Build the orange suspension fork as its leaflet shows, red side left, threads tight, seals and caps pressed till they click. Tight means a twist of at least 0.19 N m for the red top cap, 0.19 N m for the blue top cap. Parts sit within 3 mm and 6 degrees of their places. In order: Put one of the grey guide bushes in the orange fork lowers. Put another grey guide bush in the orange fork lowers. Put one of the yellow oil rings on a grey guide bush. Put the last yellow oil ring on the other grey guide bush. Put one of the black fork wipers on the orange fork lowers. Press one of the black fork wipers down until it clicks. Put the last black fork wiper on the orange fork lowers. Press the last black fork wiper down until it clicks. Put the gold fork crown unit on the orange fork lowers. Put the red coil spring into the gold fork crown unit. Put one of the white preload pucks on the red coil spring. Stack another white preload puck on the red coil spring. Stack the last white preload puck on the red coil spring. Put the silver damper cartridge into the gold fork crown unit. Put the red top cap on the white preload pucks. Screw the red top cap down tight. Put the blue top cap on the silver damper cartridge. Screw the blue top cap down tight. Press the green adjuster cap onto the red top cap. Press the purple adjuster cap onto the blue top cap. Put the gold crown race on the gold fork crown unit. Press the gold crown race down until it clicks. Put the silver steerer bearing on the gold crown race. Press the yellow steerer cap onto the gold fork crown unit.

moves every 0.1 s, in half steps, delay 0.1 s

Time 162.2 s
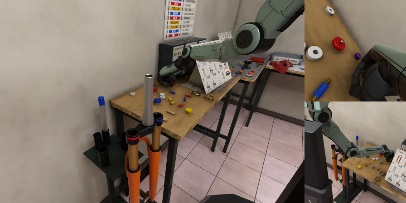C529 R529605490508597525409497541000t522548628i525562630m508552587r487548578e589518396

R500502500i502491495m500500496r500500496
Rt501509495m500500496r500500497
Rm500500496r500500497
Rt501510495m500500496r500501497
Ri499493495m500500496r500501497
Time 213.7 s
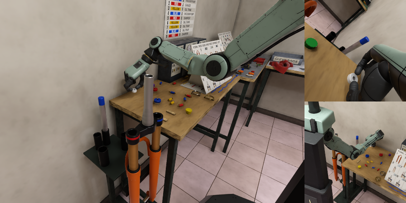C529 R481592447481596519423497436010t522535629i524575631m508554576r487551568e570547395

R498462421500520500500
R496460412500522500500
R493458406499524498500
R490458405497526499500
R487460405498528501500
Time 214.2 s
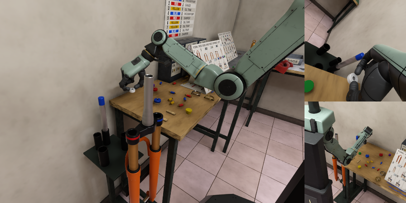C529 R480581423486596522412498453010t522535629i524575631m508554576r487551568e576556378

R487462405500528500500
R486462403500528500500
R486464403500530500500
R488468402500530500500
R491472403498532501500
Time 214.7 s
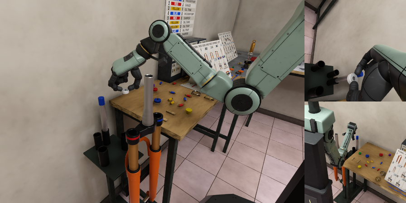C529 R476570397493596525402498481010t522535629i524575631m508554576r487551568e577560364

R493478402498536501500
R499486401500540500500
R508498400499544498500
R526518409499548498500
R539536425500544500500
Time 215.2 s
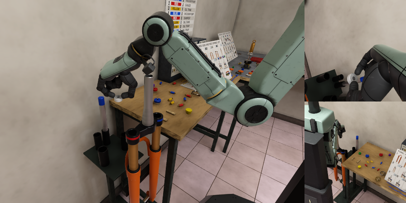C529 R477567369502597526402497519010t522535629i524575631m508554576r487551568e578560351

R548548447500532500500
R550554462500520500500
R540548465
R528536467499502498500
R513518482
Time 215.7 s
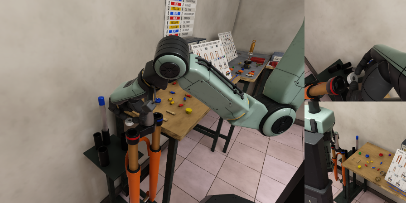C529 R489580355507597525409496541010t522535629i524575631m508554576r487551568e590564348

R502506495
hold
hold
hold
hold
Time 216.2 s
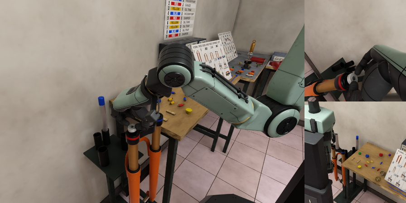C529 R490581354508597525409497541010t522535629i524575631m508554576r487551568e590564347

hold
R501508502
R501516502
R503516501
R502512499
R500510500
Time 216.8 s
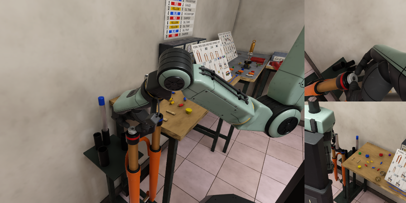C529 R490584354508597524409498541010t522535629i524575631m508554576r487551568e591564348

R500506500
hold
hold
hold
Rt500503499i501497499
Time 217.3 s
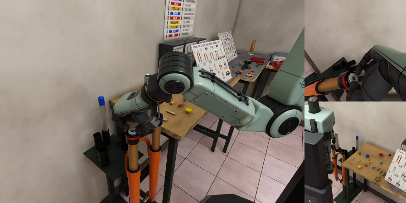C529 R490585354508597525409497541010t523535629i524575631m508554576r487551568e592564348

Rt499500500i500499500
Rt500499500i500501500
hold
Rt501498500i500502500m500500501r500500501
Rt500495500i499506500m500499506r500498506
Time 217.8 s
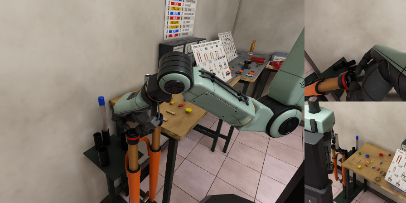C529 R490585354508597525409497541012t523534629i524576631m508554577r487551568e592564348

Rt500496500m500500507r500499506
Rt499498500m500500507r500499507
Rm500500507r500499506
Rt500501500r500499505
Rm500499504
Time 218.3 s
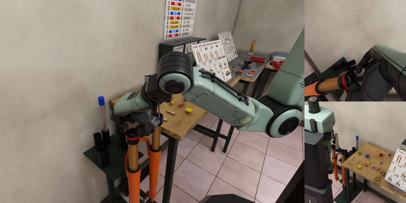C529 R490585354508597525409497541017t522531629i523581631m508553588r487548578e592564348

Rr500500502
R500496500r500500501
R500492500
R500482500
R500468500
R500470500
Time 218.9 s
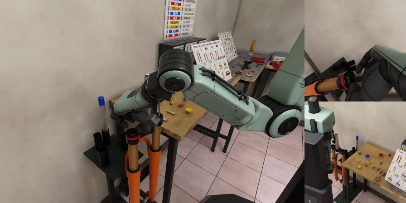C529 R490582354508597524409497541016t522531629i523581631m508552590r487548580e590564348

hold
hold
hold
Rt500499501i500502502m500500501
Rt500493510i500511512m499501514
Rt501477519i501527519m498512537
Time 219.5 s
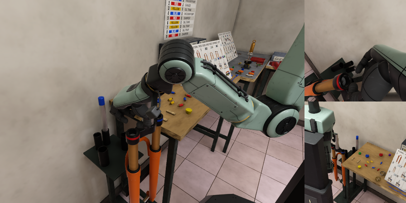C529 R490579354508597525409497541018t522531630i523583633m508552591r487548580e589564347

Rt501465517i506536514m499545554
Rt499467508i507526505m501569542
Rt497480500i506512500m502550521
Rt497491498i503506499m502529502
Rt498496499m501512500
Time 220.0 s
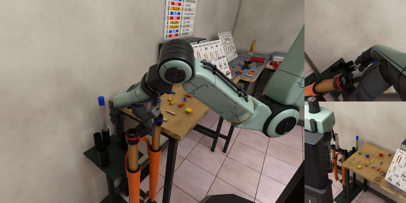C529 R490579354508597525409497541110t521490648i530622650m508616651r487548580e589564347

hold
Rm500504500
hold
R490488503t500508502i500495501m500497500
R473468505t500511501i500491501m500493500
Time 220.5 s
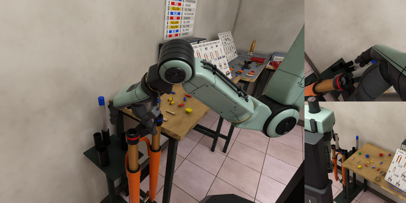C529 R490579354508597525409497541115t520487647i531625649m508626650r487548580e589564347

R453458518493504504500t500511501i500489500m500490500
R432462539481510508500t500510500i500490500m500489500
R428472561471516513500t500509500i500490500m500489500
R436482575465518519500t500510500i500490500m500490500
R446490586462520523500t500511500i500489500m500490500
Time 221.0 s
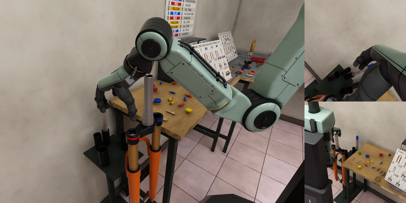C529 R474570364503600508413498549085t520505649i530607650m508610650r487548580e573559352

R455496593461522525500t500510500i500490500m500489500
R461504596461524528500t500509500i500490500m500489500
R466510598464524531500t500509500i500490500m500489500
R469516598465524532500t500508500i500495500m500495500
R472522595467522531500t500502500i500496500m500495500
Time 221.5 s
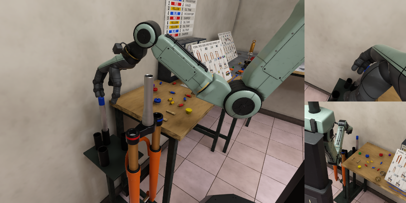C529 R461570388477594474425500566053t520520649i530591650m508593650r487548580e574558365

R469526594470522532500t500502500m500496500
R466530589471524534500t500501499i500497499m500497499
R465536578477520528500t500501500i500499500m500499500
R464542565486514521500t500501500
R474532544491510514500i500501500
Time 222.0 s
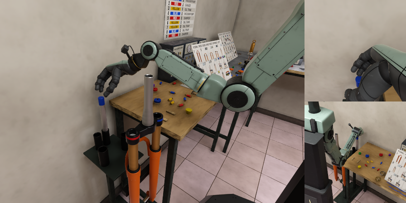C529 R452576410449575458438501578046t520523649i530588650m508589650r487548580e575558371

R490518519
hold
hold
hold
hold
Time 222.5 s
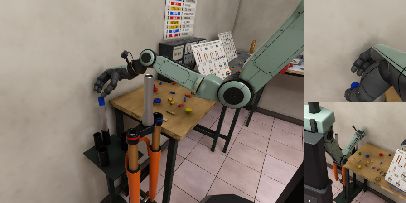C529 R448581416443571458441500581047t520523649i530588650m508589650r487548580e574557373

hold
R499500498
R499500498
hold
hold
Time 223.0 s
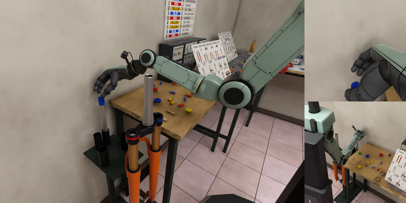C529 R448581416443571458441500581047t520523649i530588650m508589650r487548580e574557373

R501520502
R501538502
R501546502
R500542500
R500526500
